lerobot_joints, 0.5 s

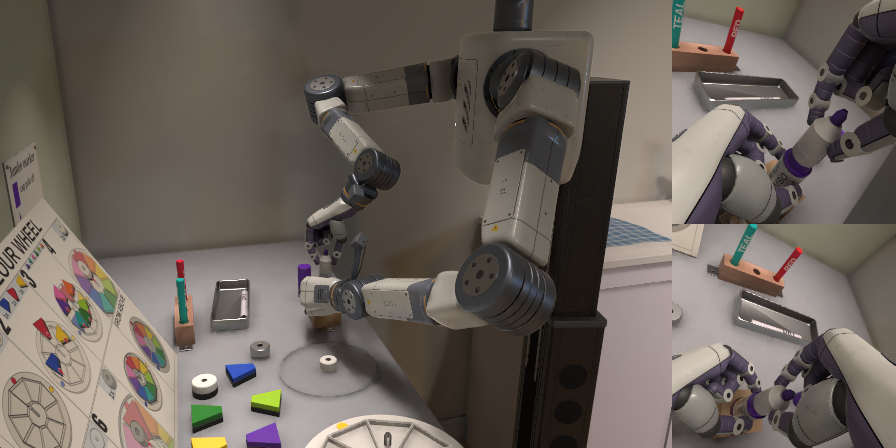R joints 82 9 -115 118 42 -96 132, 406 7 145, 1 0 -100, 96 -27 1, 9, tips 10 30 124, 18 62 125, 7 45 62, -10 43 56, -22 42 51. L joints 21 45 -70 103 38 -1 72, 407 10 77, -14 -89 -44, -99 15 0, 12, tips 13 -29 123, 15 -67 125, 7 -45 63, -11 -43 56, -22 -42 51. Torso joints 888. Camera 386 1118 568, 0 -95 -30, -100 0 0
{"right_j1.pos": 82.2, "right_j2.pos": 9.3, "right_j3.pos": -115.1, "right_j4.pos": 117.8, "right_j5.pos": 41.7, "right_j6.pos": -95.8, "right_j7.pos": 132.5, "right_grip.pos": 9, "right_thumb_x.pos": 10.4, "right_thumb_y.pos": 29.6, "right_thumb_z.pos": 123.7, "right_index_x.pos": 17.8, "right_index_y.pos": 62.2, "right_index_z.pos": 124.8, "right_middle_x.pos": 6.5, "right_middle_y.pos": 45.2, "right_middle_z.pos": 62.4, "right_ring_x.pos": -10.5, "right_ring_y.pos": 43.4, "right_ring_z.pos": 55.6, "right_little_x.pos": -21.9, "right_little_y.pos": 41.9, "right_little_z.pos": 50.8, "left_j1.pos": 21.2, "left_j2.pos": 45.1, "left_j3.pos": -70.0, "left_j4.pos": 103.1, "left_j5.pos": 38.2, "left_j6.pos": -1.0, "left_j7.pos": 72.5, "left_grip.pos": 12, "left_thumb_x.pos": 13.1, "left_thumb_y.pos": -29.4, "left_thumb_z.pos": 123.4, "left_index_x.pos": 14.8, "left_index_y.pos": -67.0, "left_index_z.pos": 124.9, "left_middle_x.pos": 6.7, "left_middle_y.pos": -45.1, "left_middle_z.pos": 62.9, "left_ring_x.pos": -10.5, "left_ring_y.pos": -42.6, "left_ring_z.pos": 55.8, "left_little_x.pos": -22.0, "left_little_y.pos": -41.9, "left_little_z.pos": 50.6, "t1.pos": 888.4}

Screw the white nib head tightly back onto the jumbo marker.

{"right_j1.pos": 82.4, "right_j2.pos": 9.4, "right_j3.pos": -115.3, "right_j4.pos": 118.2, "right_j5.pos": 41.3, "right_j6.pos": -95.1, "right_j7.pos": 131.4, "right_grip.pos": 23, "right_thumb_x.pos": 11.6, "right_thumb_y.pos": 20.1, "right_thumb_z.pos": 123.8, "right_index_x.pos": 17.3, "right_index_y.pos": 71.1, "right_index_z.pos": 125.4, "right_middle_x.pos": 6.5, "right_middle_y.pos": 44.7, "right_middle_z.pos": 65.4, "right_ring_x.pos": -10.3, "right_ring_y.pos": 41.9, "right_ring_z.pos": 58.3, "right_little_x.pos": -21.9, "right_little_y.pos": 40.9, "right_little_z.pos": 53.3, "left_j1.pos": 20.3, "left_j2.pos": 44.9, "left_j3.pos": -69.0, "left_j4.pos": 103.2, "left_j5.pos": 37.9, "left_j6.pos": -1.2, "left_j7.pos": 72.2, "left_grip.pos": 0, "left_thumb_x.pos": 21.2, "left_thumb_y.pos": -66.4, "left_thumb_z.pos": 106.4, "left_index_x.pos": 24.6, "left_index_y.pos": -21.8, "left_index_z.pos": 99.2, "left_middle_x.pos": 6.7, "left_middle_y.pos": -44.5, "left_middle_z.pos": 62.8, "left_ring_x.pos": -10.7, "left_ring_y.pos": -42.8, "left_ring_z.pos": 55.5, "left_little_x.pos": -21.6, "left_little_y.pos": -41.9, "left_little_z.pos": 50.5, "t1.pos": 888.4}
